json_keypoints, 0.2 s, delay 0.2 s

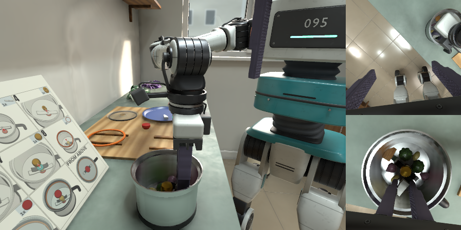R 521 -120 61, 0 -1 -100, -74 -67 0, 26. L 465 45 301, 0 0 -100, 0 -100 0, 128. Base. Camera 786 82 334, -71 -62 -33, -66 75 1
{"right": {"points": [520.3, -119.2, 181.0, 537.7, -104.7, 60.9, 503.5, -135.4, 61.1]}, "left": {"points": [465.4, 44.7, 421.3, 465.4, -29.3, 301.3, 465.5, 118.7, 301.4]}, "base": [0.0, 0.0, 0.000]}

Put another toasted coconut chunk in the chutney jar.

{"right": {"points": [520.3, -119.9, 181.0, 543.2, -100.2, 60.9, 497.9, -141.0, 61.0]}, "left": {"points": [465.4, 44.8, 421.4, 465.5, -29.2, 301.4, 465.5, 118.8, 301.4]}, "base": [0.1, 0.0, 0.000]}
